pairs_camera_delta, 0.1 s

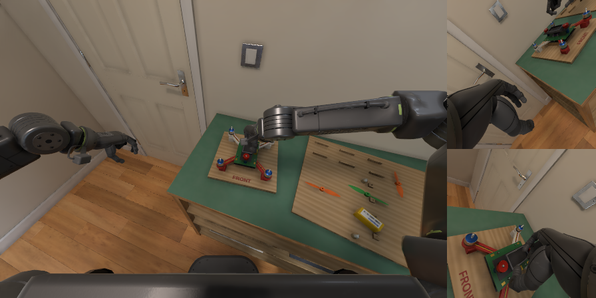R 92 -12 537, 0 65 76, -23 -74 63, 18, tips 14 18 91, 14 61 92, 5 37 62, -8 34 55, -18 33 50. L -315 21 491, 0 64 77, -50 67 -56, 32, tips 13 -17 104, 20 -62 105, 5 -62 105, -8 -34 55, -18 -32 50. Base. Head 0 50. Camera 562, 0 -64 -77

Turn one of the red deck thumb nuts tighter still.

R: position x=+0 y=-2 z=+2 rotation rx=-0.1 ry=-0.9 rz=-1.2 grip=+1 thumb thumb_x=+0 thumb_y=-2 thumb_z=+0 index index_x=+0 index_y=+1 index_z=+0 middle middle_x=+0 middle_y=+0 middle_z=-1 ring ring_x=+0 ring_y=+0 ring_z=+0 little little_x=+0 little_y=+0 little_z=+0 | L: position x=+0 y=+0 z=+0 grip=+1 thumb thumb_x=+0 thumb_y=+0 thumb_z=+0 index index_x=+0 index_y=+0 index_z=+0 ring ring_x=+0 ring_y=+0 ring_z=+0 little little_x=+0 little_y=+0 little_z=-1 | base forward=+0 left=+0 turn_left=+0.0
